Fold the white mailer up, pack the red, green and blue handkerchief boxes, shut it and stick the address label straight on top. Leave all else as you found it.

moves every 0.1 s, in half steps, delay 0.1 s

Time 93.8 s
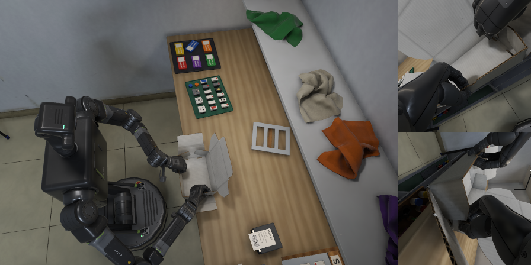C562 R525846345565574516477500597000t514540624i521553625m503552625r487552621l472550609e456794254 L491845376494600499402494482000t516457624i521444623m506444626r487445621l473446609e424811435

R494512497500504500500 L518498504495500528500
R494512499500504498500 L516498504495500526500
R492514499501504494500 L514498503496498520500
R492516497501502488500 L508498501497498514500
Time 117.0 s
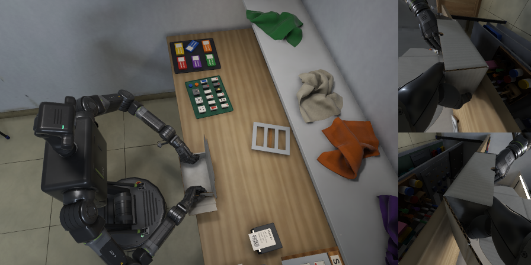C562 R522850345581556517480500598000t513541624i521554625m503553625r487552621l472550609e445803253 L510851399569571514479500598005t515464624i521444624m505443625r487442621l472442609e412801460

hold
L498500502498502500500t499488496i499503499m500502499
L492500501497502506500t498489496i499502499
L488498499497502508500
L486498499497502510500
L486498499497502510500t499490497
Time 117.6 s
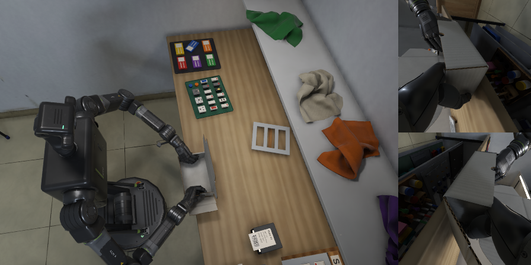C562 R522850345581556517479500598000t513541624i521554625m503553625r487552621l471550610e445802253 L508851399566574514479500598006t514464624i520443624m505443625r487443621l472442609e412800461

L488498497497502510500
L492498497t499491497
L496500498498502504500t499493498i500502500
Lt499494498i500501500m500501500
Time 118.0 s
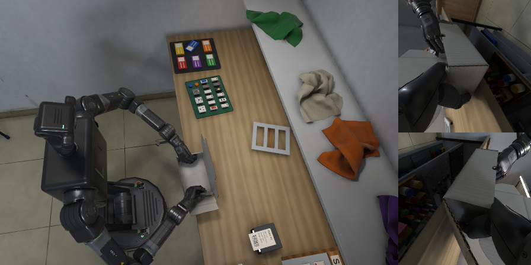C562 R522850345581556518479500598000t513541624i521554625m503553625r487553622l471550610e445802253 L506851399562577513479500598006t513464624i520443624m504443625r487443621l472442609e413799462

Lt499492498i500502500
Lt499493498
Lt500488496i500504499m500503499
Lt501480492i500508496m500505497r500501500l500501500
Lt502477491i500509496m500505497r500502499
Lt502475489i500511495m500506497
Lt503472487i499512495m500507497r500503499l500501500
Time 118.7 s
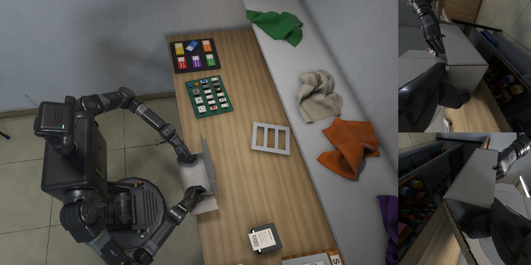C562 R522850345581556518479500598000t513541624i521554625m503553625r487553622l471551610e446802253 L506851399561578512480501598004t513462624i520443624m504443624r487443621l472443609e413798462

Lt503470485i499514494m500508496
Ll500501500
R505520494 L502498498r501503499l500501500
R509518495 L510498499500500496500l500502500
R515514495500502496500 L518496502501502494500
R522510498501502494500 L528496505501502492500t502473488i500513495m501507497
R528506499501502492500 L533496509501504490500t503472487
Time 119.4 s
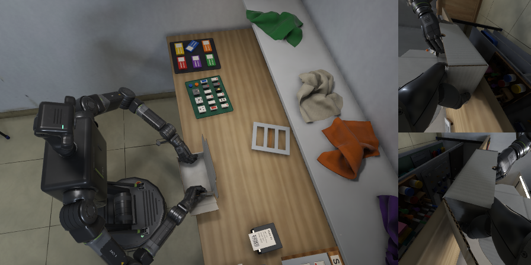C562 R523850345581555518479500598000t513541624i521554625m503553625r487552622l471550610e446802254 L508851399563576512481501598004t513462624i521444624m504443625r488443621l472443610e414798462

R530506501 L535498510501504490500t503471486i499514494m501508496
R528508501501500494500 L533498511501504490500
R524510500501500494500 L529500509501502490500
R520510498 L525500509501502490500
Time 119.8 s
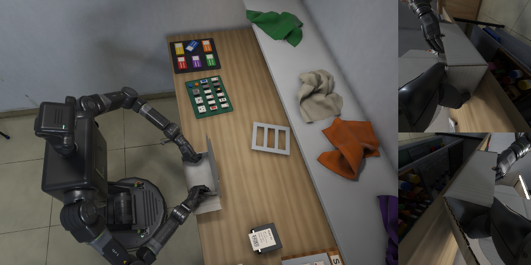C562 R528849346584552517480500598000t513541624i521554625m503553625r487552622l471550610e449802256 L515851400567573511483501599004t513462624i520443624m504443625r488443621l472443610e418797462

hold
L509498507
hold
hold
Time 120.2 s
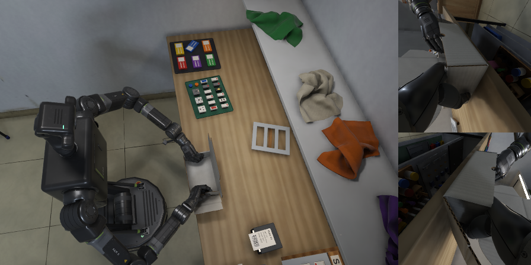C562 R529849346584552517480500598000t513541624i521554625m503553625r487552622l471550610e449802256 L516851400568572511484501599004t513462624i520443624m504443625r488443621l472443610e419796461

hold
Lt501477490i500511496m500507497r500503499
Lt500481492i500508496m500506497
Lt499484494i500507497m500505498r500502499
Lt499486495i500506498m500504498
Lt498488496
R502512496500498498500 Lt498489496r500502499
Lt498490496i499505498m500504498
Lr500501500
L501502506t498491497m500503499
L501508506
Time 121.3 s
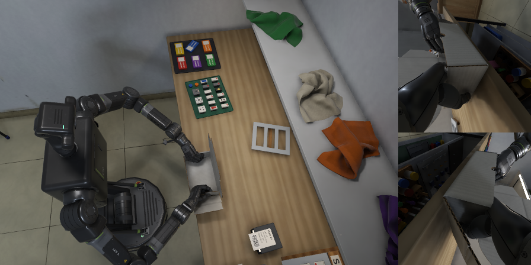C562 R530849346584552517480500598000t513541624i521554625m503553625r487552622l471550610e449802256 L516850400568572511484501599005t513463624i521443624m504443625r487442621l472443610e419796461

L499512506501500494500r500502499
L499516506i500504499
L499520508503500494500l501501499
L499526508t499491497
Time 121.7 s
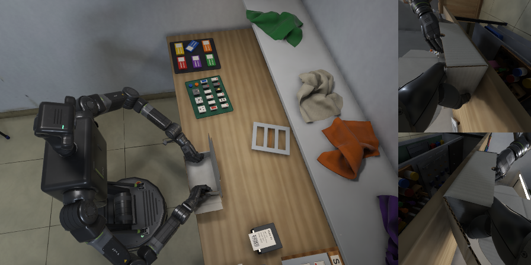C562 R530849346584552516481500598000t513541624i521554625m503553625r487552622l471550610e449802256 L516851400569572510483502599005t513463624i521443624m504443625r487443621l472443610e419796461

Rr501496498l502499499 L497530510
L497532510t503489496i500502499m500502499r500501500
L497534510
Ll499500500
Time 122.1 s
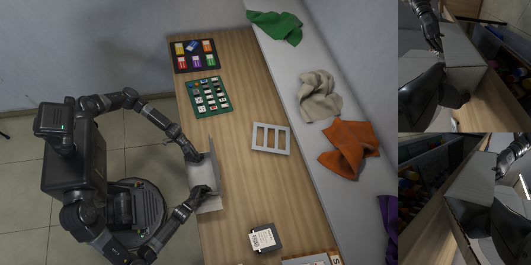C562 R530849346584552516481500598000t514541624i521554625m503553625r488552621l472550609e449802257 L517851400568572510483502598005t513463624i521443624m504443625r487443621l473443609e420796461

R502512496
hold
Rl499500500
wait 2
Rl501499500 L495538510
L495542512
L495544512
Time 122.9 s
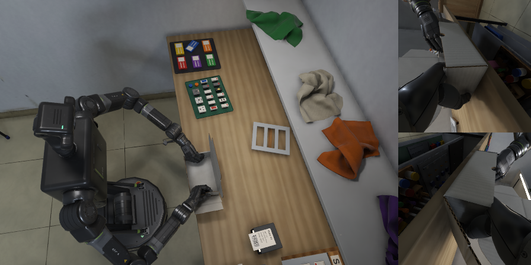C562 R530849346584552516481500598000t514541624i521554625m503553625r488552622l472550609e449802257 L517851400568572510482502598005t513463624i521443624m504443625r487443621l472443609e420796461

L495546512
L495546512505502490500
hold
hold
hold
